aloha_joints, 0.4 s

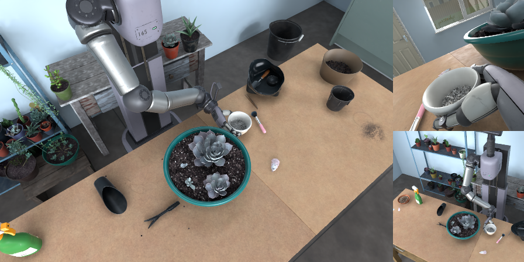R joints 49 2 64 79 -28 79 15, 449 171 802, 60 72 -34, 77 -64 0, 81, tips 12 -4 104, 17 92 100, 3 86 106, -10 88 102. Torso joints 828. Camera 826 -308 1644, -44 32 -84, 59 81 0
[0.862, 0.042, 1.109, 1.376, -0.495, 1.374, 0.258, 1.00, 0.012, -0.004, 0.104, 0.017, 0.092, 0.100, 0.003, 0.086, 0.106, -0.010, 0.088, 0.102, 0.828]

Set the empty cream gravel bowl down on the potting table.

[1.029, 0.223, 1.202, 1.810, -0.395, 1.496, 0.058, 0.82, 0.012, 0.018, 0.105, 0.017, 0.082, 0.103, 0.004, 0.067, 0.106, -0.010, 0.088, 0.102, 0.827]
